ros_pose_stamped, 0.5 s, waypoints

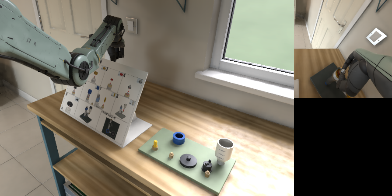R 723 427 172, 3 4 -100, 70 72 5, 8, tips 24 37 129, 24 73 131, 8 54 84, -13 50 75. Camera 85 -442 565, 62 61 -49, 71 -71 2
pose: {position: {x: 0.7225, y: 0.4273, z: 0.1720}, orientation: {x: 0.376, y: 0.926, z: 0.026, w: 0.006}}
gripper: {position: 0.0077}
thumb: {thumb_x: 0.0237, thumb_y: 0.0366, thumb_z: 0.1286}
index: {index_x: 0.0239, index_y: 0.0733, index_z: 0.1314}
middle: {middle_x: 0.0080, middle_y: 0.0536, middle_z: 0.0840}
ring: {ring_x: -0.0134, ring_y: 0.0497, ring_z: 0.0752}

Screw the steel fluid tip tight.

pose: {position: {x: 0.7220, y: 0.4284, z: 0.1720}, orientation: {x: 0.376, y: 0.926, z: 0.026, w: 0.007}}
gripper: {position: 0.0052}
thumb: {thumb_x: 0.0082, thumb_y: 0.0389, thumb_z: 0.1280}
index: {index_x: 0.0380, index_y: 0.0708, index_z: 0.1308}
middle: {middle_x: 0.0080, middle_y: 0.0536, middle_z: 0.0834}
ring: {ring_x: -0.0135, ring_y: 0.0497, ring_z: 0.0753}
